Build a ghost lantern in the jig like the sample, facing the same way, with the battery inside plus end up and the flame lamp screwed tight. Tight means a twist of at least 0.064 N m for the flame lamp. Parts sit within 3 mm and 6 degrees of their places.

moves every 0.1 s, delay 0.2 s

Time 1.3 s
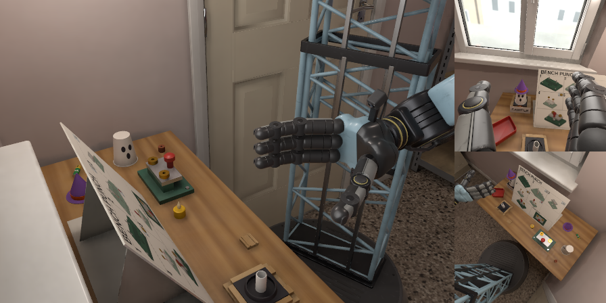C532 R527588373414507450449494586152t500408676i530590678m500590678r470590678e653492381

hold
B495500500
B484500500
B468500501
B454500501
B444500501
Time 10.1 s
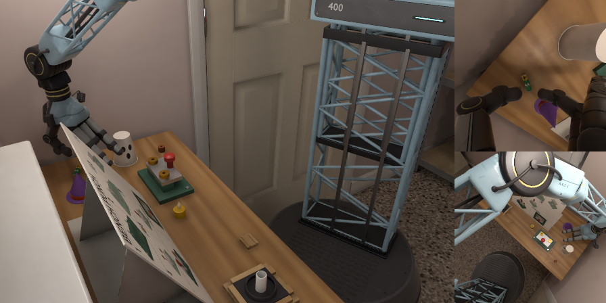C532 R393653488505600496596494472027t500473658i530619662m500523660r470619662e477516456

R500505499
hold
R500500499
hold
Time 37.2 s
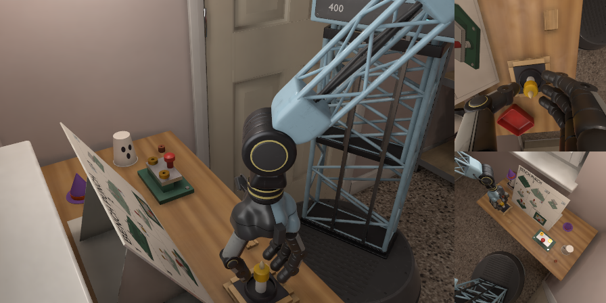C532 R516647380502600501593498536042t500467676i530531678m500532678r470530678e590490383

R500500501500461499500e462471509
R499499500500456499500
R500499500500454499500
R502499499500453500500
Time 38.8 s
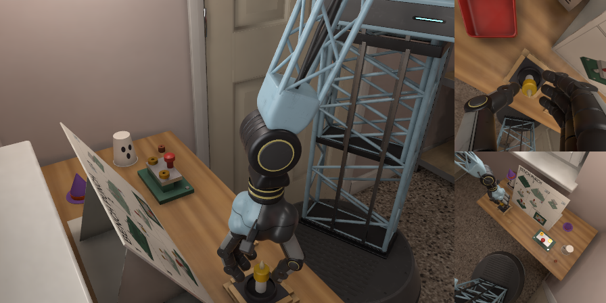C532 R517646380501600501406501535042t500467676i530531678m500532678r470531678e557470395

R500499500500445500500
R501500500500444500500
R501500500500444499500
R500500500500445499500
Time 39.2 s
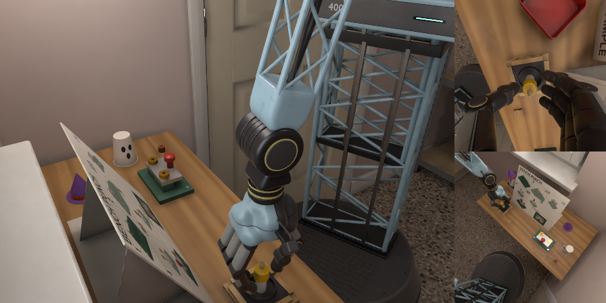C532 R516646380501600501409502459042t500467676i530531678m500532678r470531678e546468400

R500499500500445499500
R501500500500445499500
R501500500500445499500
R500500500500445500500
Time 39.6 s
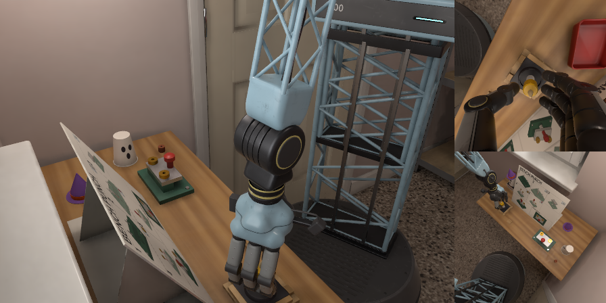C532 R517646380501600501464501407042t500467676i530531678m500532678r470531678e538467404

R500499500500444500500
R501500500500444499500
R499500500500445499500e484501510
R499500501499445499500
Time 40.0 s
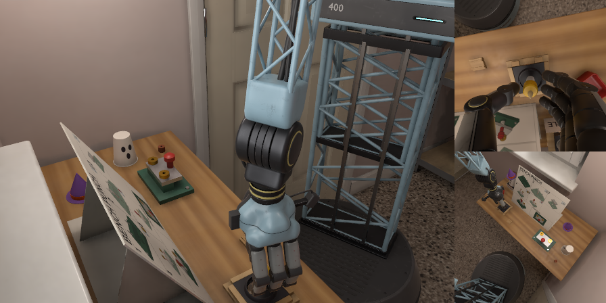C532 R517646380501600501541500409042t500467676i530531678m500532678r470531678e531466408

R501499500499445500500
R500500501499445500500
R500500500500445500500
R500501501500445499500
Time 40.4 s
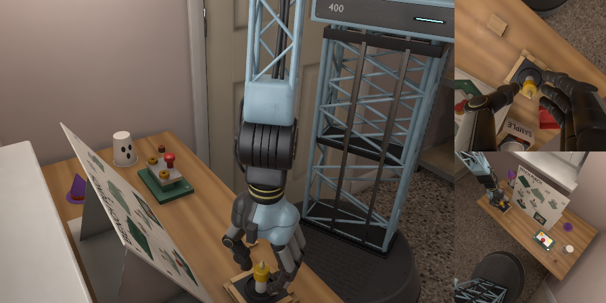C532 R516646380502600501593499464042t500467676i530531678m500532678r470531678e525467413

R501500500500447499500t500501500i500498500m500499500r500498500
R500500501499457499500t500505500i500495500m500495500r500495500
R500500500499471500500t500508500i500491500m500492500r500491500
R500500500499486500500t500509500i500495500m500490500r500495500
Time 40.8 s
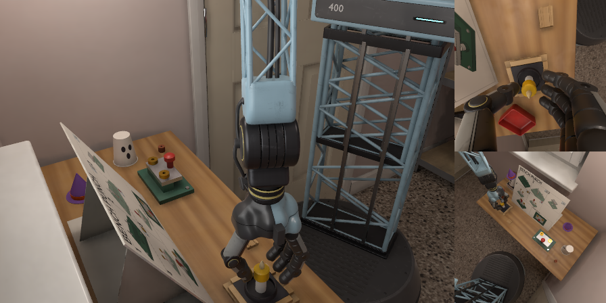C532 R516646380502600501592498539042t500467676i530531678m500532678r470531678e516468418

R500500500500495500500t500504500i500495500m500496500r500495500
R500500500t500498500i500496500m500496500r500496500
Rt500502499i500499500m500500499r500499500
Rt500506498i500499499m500498499r500499499
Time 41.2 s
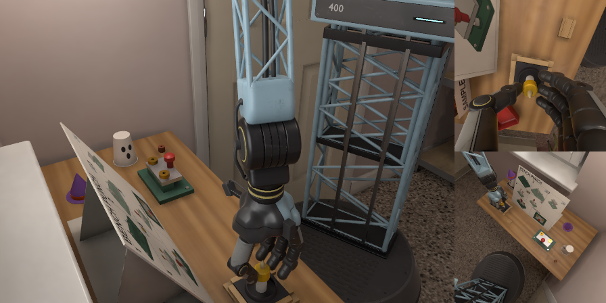C532 R516645380501600501578499563027t500473676i530524678m500524678r470524678e513469421

R500500500500508500500t500509498i500498499m500498499r500499499e507498495
R500500500500521500500m500497499r500498499
R501500499500535500500m500495499
R501500499501546500500i500498500m500494499r500498500
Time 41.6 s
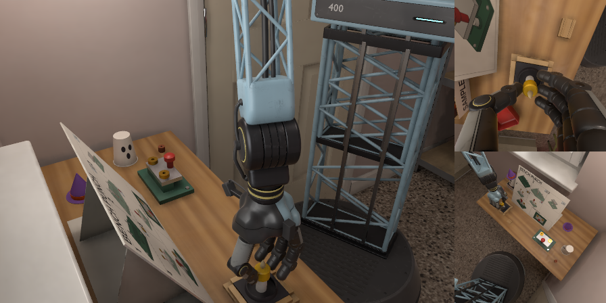C532 R516646380502600501580498560026t500475675i530521677m500524678r470521677e514469420

R501500499501553500500m500493499
R501500499501555501500
R501501499500556501500t500506499r500499500
R500501499500555501500t500507498i500499500r500499500
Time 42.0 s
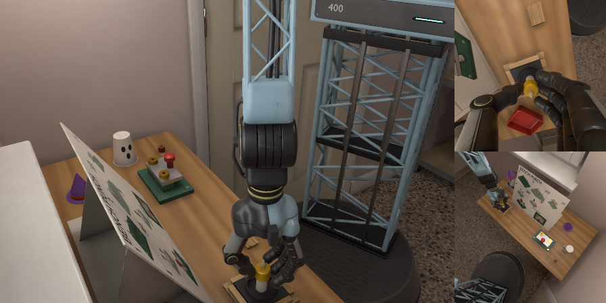C532 R516646380502600501600498506026t500476675i530519677m500525678r470519677e520468416

R499500499500555500500
R499500498501555500500
R499500498500555500500m500493498
R500501498500555501500i500499500r500499500
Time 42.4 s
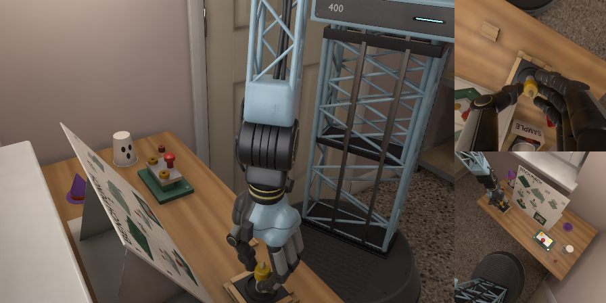C532 R516646380502600500575499434025t500476676i530518677m500524678r470518677e527467411

R499501499500555501500
R499501499500555500500
R498501499500555500500
R497500499500555500500
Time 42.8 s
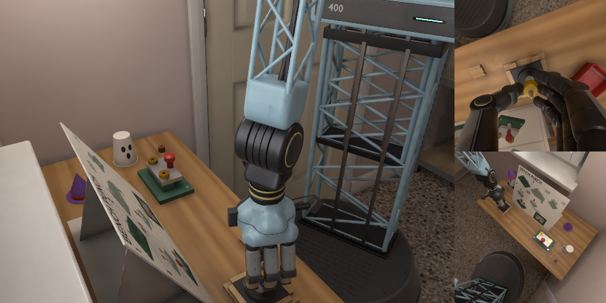C532 R517646379502600501508500400025t500476676i530517677m500524678r470518677e534467407

R499500499500555501500
R499501500500555501500e525504486
R499501500500555501500
R499501500500555500500
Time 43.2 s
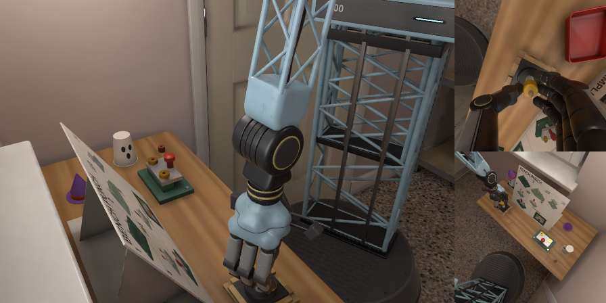C532 R516646379502600500436501423025t500475676i530517677m500524678r470517677e540467403

R499501501500555500500
R499501502500555501500
R499501502501555501500
R500501501500554501500
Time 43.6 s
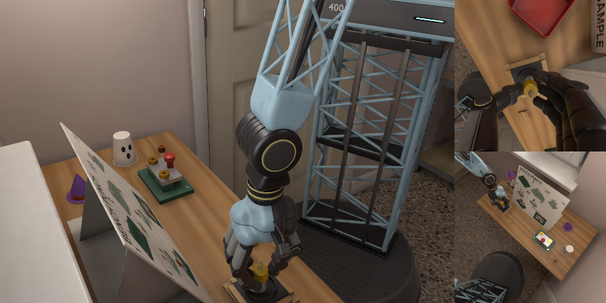C532 R516646379502600500400502491025t500476675i530517677m500524678r470517677e550469398

R500501501500553501500
R500501502500552501500
R500500501500549500500
R500500501500546500500
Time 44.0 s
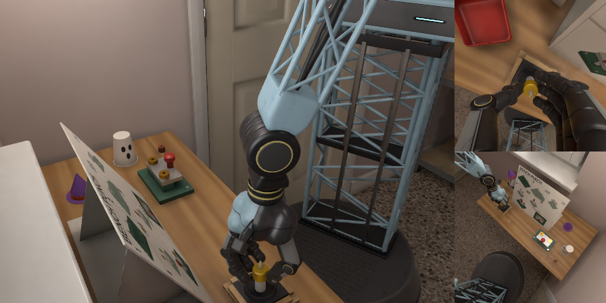C532 R516646380502600500422501562025t500475675i530517677m500524678r470517677e561472393

R500500501500540501500
R501500501500533501500
R501500500500527500500e515508495
R500500500500525500500
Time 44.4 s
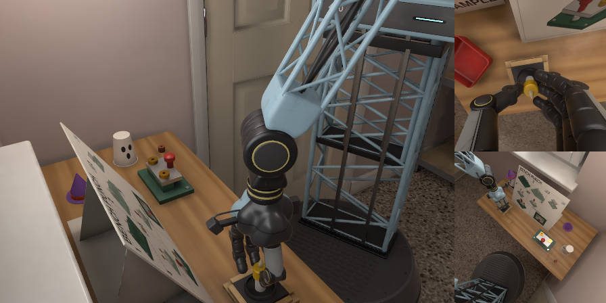C532 R516647380502600501475500597025t500476675i530517677m500524678r470517677e569476390

R500500500500525501500
R501501500500525501500m500491498
R500500501500525500500
R501500500500525500500
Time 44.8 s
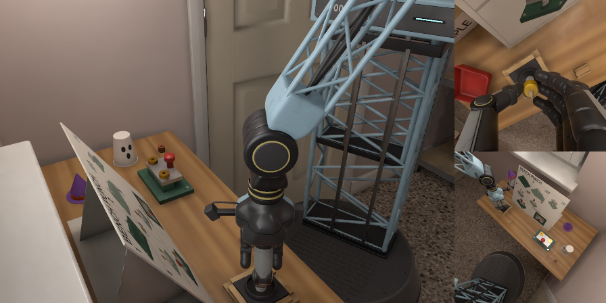C532 R517647380502600501512499599025t500476675i530517677m500525678r470517677e574479388

R501500500500525500500
R500500500500525500500
R500500500500526500500
R500501500500526501500e510506497
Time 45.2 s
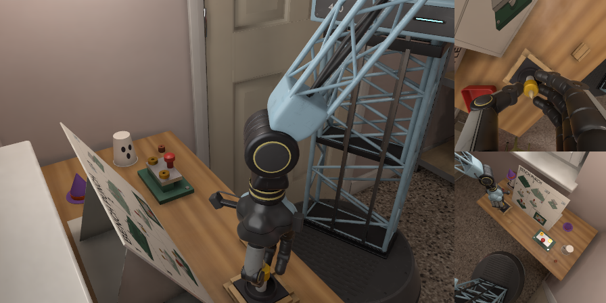C532 R517647380502600501546498589025t500476675i530517677m500525679r470517677e577480387

R501501500500525501500
R501500500499525500500
R500500501499526500500e508506498
R500500501500526500500
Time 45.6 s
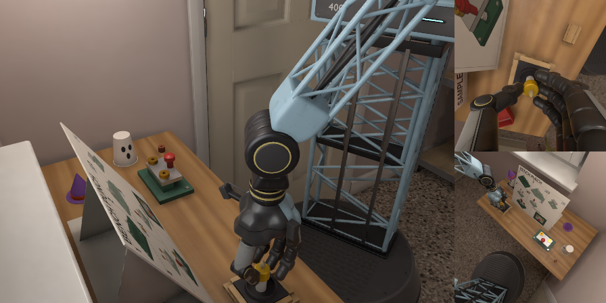C532 R517647380501600501574498567025t500476675i530517677m500525679r470517677e581483386

R501501500500522500500
R500501501500516500500
R500501502500511500500
R500501502500509500500
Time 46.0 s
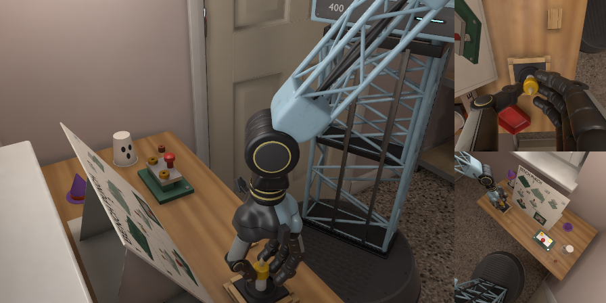C532 R517647379502600500592498538025t500476675i530517677m500524679r470517677e583484385

R501501501500508500500
R500501502500508500500m500492497
R501501502501507500500
hold
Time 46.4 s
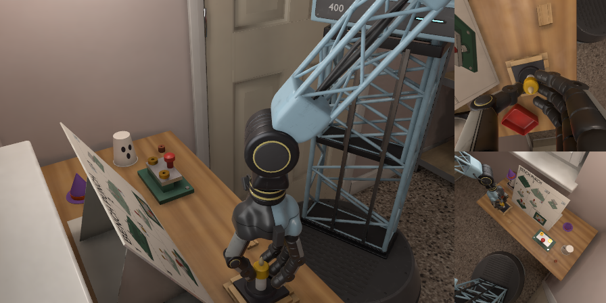C532 R517647379502600500597498525024t500476675i530517677m500524679r470517677e584485385

hold
hold
R500500500500500500500
hold
hold
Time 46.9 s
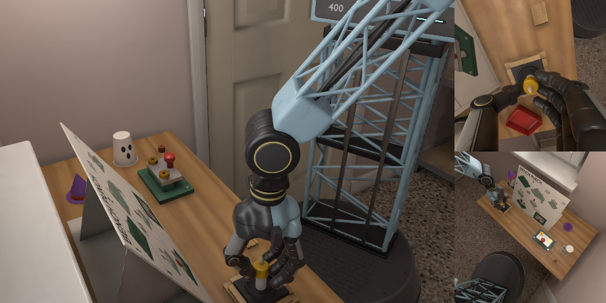C532 R517647379501600501598499518023t500476675i530517677m500523678r470517677e585485385

R500500501
R500500500
hold
hold
hold
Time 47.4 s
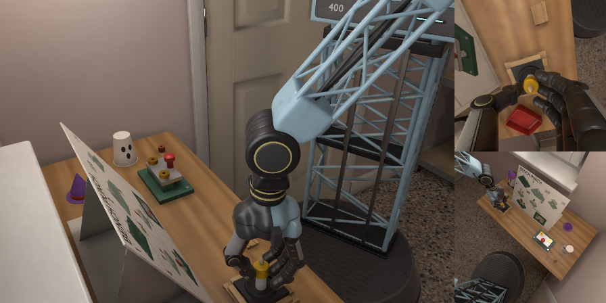C532 R517647379501600501598499518023t500477675i530517677m500523678r470517677e585485385

hold
R500501502t500503500m500496499
R501502503500501500500t500501500m500499500
Rt500499500i500501500m500501500r500501500
R501501502500500499500
R500501502t500500499i500502500m500501500r500502500
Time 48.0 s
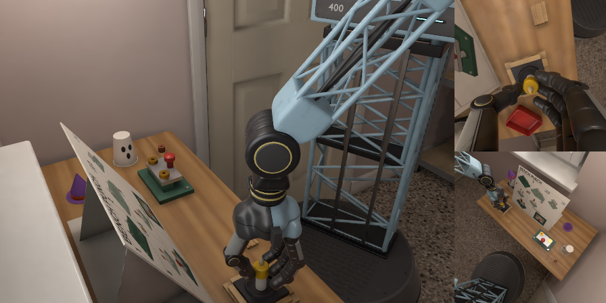C532 R517647379501600501598499518024t500476676i530517677m500523678r470517677e585485385

R499500501500499500500t500499500i500502500m500501500r500502500
Rt500496500i500505500m500505500r500505500
R500500500t500491500i500511501m500509500r500511501
Rt500487500i500513501m500510500r500513501
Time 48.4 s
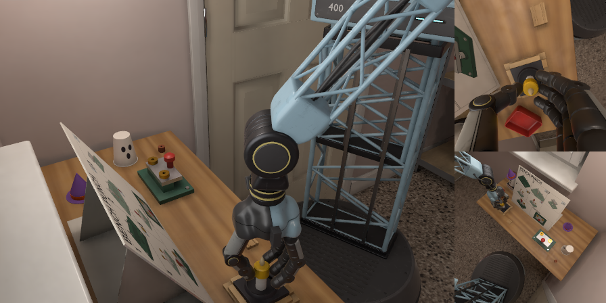C532 R517647380502600501598498519028t500474676i530519677m500525678r470519677e584485385

Rt500491500m500505500
Rt500499500i500503500m500498499r500503500
R500500500500495500500t500503500i500501500m500497500
R500500501500486500500m500498500
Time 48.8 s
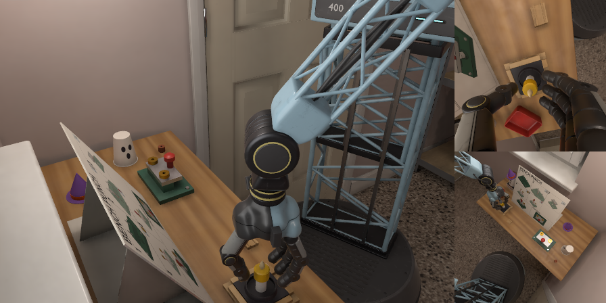C532 R517647380502600501598498519048t500463676i530531678m500534678r470532678e584485385

R500499501500475500500
R500499501500465499500e492495502
R499500501500460499500
R499500501500458500500
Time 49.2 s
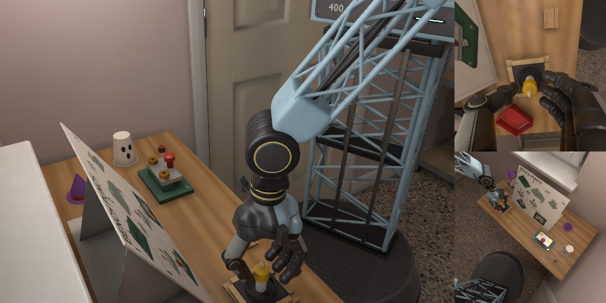C532 R517647380501600501591498542043t500466676i530531678m500532678r470531678e583484385

R499499500500458500500
R500499501500458500500e489493503
R500500501500462499500t500503500i500496500m500496500r500497500
R500500501500469500500t500507500i500493500m500492500r500493500
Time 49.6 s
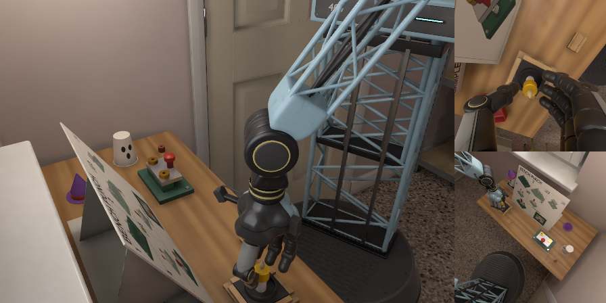C532 R517647380502600501552499585043t500466676i530532678m500532678r470531678e578481387

R499500501500479500500t500510500i500490500m500490500r500490500
Rt500505500i500495500m500495500r500496500
Rt500499500i500495500m500495500r500496500
Rt500502499i500500499m500499500r500501500
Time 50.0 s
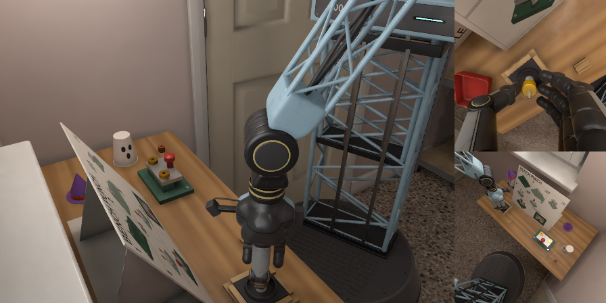C532 R517647381501600500516499599028t500472676i530524678m500524678r470524678e574478388

Rt500506498i500499499m500498499r500499499
R500500500500502500500t500508498i500499499m500498499r500498499
R500500500500511500500t500508498i500498500m500497499
R501500501500520500500
R501500501500525500500t500507498i500498500m500495499r500498500
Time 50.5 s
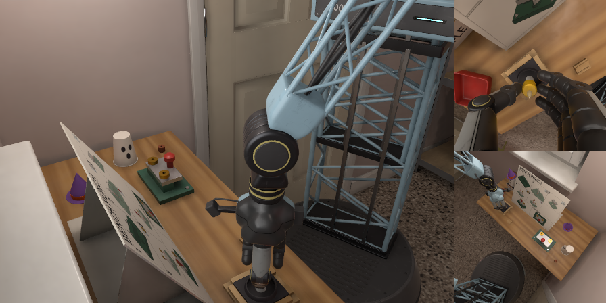C532 R517647380502600500517499599027t500473675i530522677m500523678r470522677e574478388

R501500501500526500500t500507498m500494498e512506497
R500500501500526500500
R500501501500526500500
R500501501500526500500
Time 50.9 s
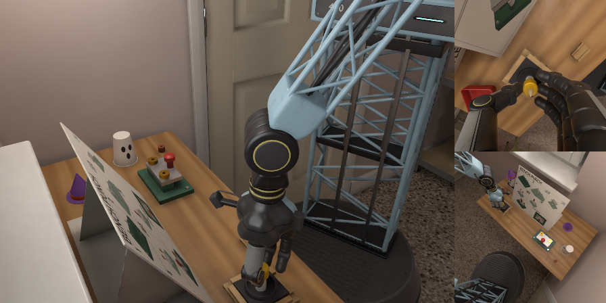C532 R517647380502600500546499589026t500475675i530520677m500524678r470520677e577480387

R501501501500526500500
R501501501500527500500
R501501501501527500500e510508497
R500501501501526500500
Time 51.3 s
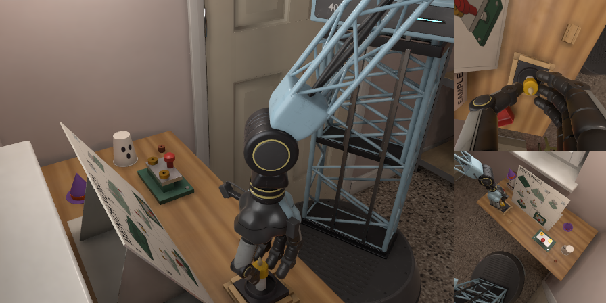C532 R517647380502600500574499567025t500475675i530519677m500523678r470520677e580482386

R501502501500523500500
R501502502500515500500
hold
hold
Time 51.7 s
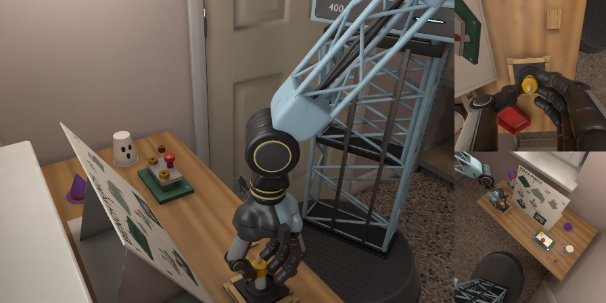C532 R517647380502600500593498538022t500475675i530519677m500521677r470520677e583483385

R500500500500500500500
hold
Rt500506499i500499500r500499500
Rm500496499
hold
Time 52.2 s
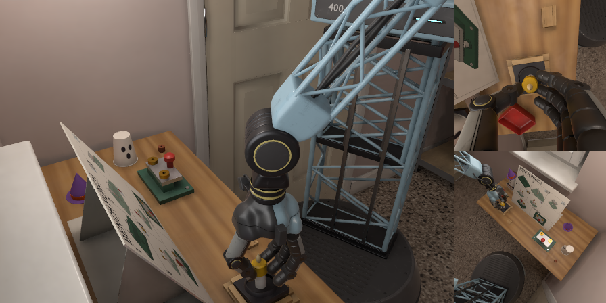C532 R517646380501600500595499533021t500477675i530519677m500521677r470520677e583484385

R500500500i500499500r500499500
Rm500495499
Rt500505499i500499500
Rt500505499i500499500m500494499r500499500
R500500500
Rt500506499i500499500
Rm500493498r500499500
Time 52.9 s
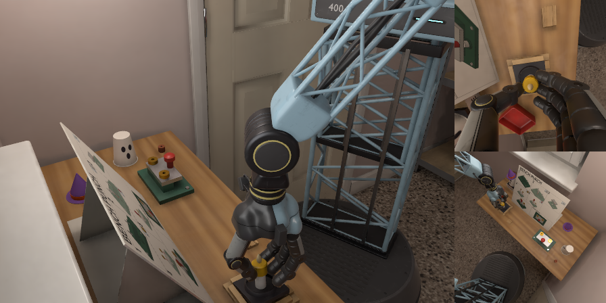C532 R517646379501600500595499533020t500477675i530518677m500521678r470518677e583484385

Rt500506498i500498499
R500500501t500505499m500494499
R501502503500501500500t500501500i500499500m500498500
R502503504t500499500i500501500m500501500r500501500
R502503504r500502500
